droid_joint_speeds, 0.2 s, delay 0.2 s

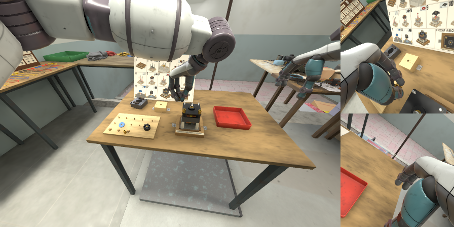R joints -12 105 63 108 83 -70 37, 726 -449 219, -1 0 -100, 100 -5 -1, 90, tips 22 3 153, 34 113 155, 9 113 154. L joints 150 19 -103 104 85 -107 132, 717 -5 163, -1 1 -100, -58 -81 0, 0, tips 21 -49 153, 33 -70 154, 8 -67 154. Torso joints 277. Base. Head 4 38. Camera 265 7 419, 79 6 -61, 7 -100 0

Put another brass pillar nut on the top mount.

[0.00, 0.01, 0.00, 0.00, 0.00, 0.00, 0.00, 0.24, 0.000, 0.000, 0.000, 0.000, 0.000, 0.000, 0.000, 0.000, 0.000, -0.06, -0.27, 0.07, -0.23, -0.03, 0.00, -0.05, 1.00, 0.000, 0.000, 0.000, 0.000, 0.000, 0.000, 0.000, 0.000, 0.000, 0.000, 0.000, 0.000, 0.00, 0.00, 0.00]
